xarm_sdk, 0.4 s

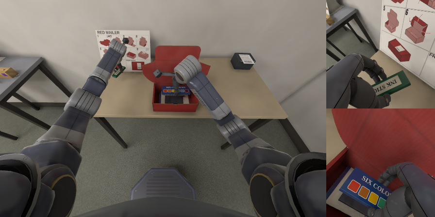R 541 -66 875, 0 0 -100, 100 -1 0, 51, tips 16 14 125, 23 80 126, 6 80 125, -10 43 56, -22 42 51. L 748 294 837, 23 -9 -97, -38 -93 0, 28, tips 15 -25 124, 24 -68 125, 6 -68 125, -10 -43 56, -22 -42 51. Base. Head 0 55. Camera 107 1 1319, 57 0 -82, 0 -100 0
right.set_servo_cartesian([541.5, -66.3, 874.6, 179.9, 0.0, 89.4])
right.set_gripper_position(448)
right.move_thumb(15.8, 14.4, 124.5)
right.move_index(22.7, 80.0, 125.8)
right.move_middle(6.1, 80.1, 125.1)
right.move_ring(-10.0, 43.3, 55.7)
right.move_little(-22.1, 42.2, 50.7)
left.set_servo_cartesian([748.4, 294.0, 837.2, -179.8, -14.0, -22.3])
left.set_gripper_position(249)
left.move_thumb(14.8, -24.8, 124.1)
left.move_index(24.0, -67.8, 125.1)
left.move_middle(5.9, -68.2, 125.1)
left.move_ring(-10.0, -43.1, 56.1)
left.move_little(-21.8, -41.7, 51.0)
base.move(0.0, 0.0, 0.0)
head.move(-0.1, 55.1)

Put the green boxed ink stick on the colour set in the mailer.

right.set_servo_cartesian([543.5, -66.1, 857.0, 180.0, 0.0, 88.9])
right.set_gripper_position(320)
right.move_thumb(16.8, 26.3, 123.4)
right.move_index(22.0, 72.6, 125.3)
right.move_middle(6.1, 75.2, 124.1)
right.move_ring(-10.1, 43.6, 55.4)
right.move_little(-21.5, 41.7, 50.8)
left.set_servo_cartesian([748.2, 293.8, 837.7, -179.8, -14.0, -22.3])
left.set_gripper_position(116)
left.move_thumb(16.1, -32.4, 123.1)
left.move_index(23.6, -63.8, 124.3)
left.move_middle(5.7, -64.9, 124.0)
left.move_ring(-10.3, -42.5, 56.4)
left.move_little(-21.4, -41.3, 51.2)
base.move(0.0, 0.1, 0.0)
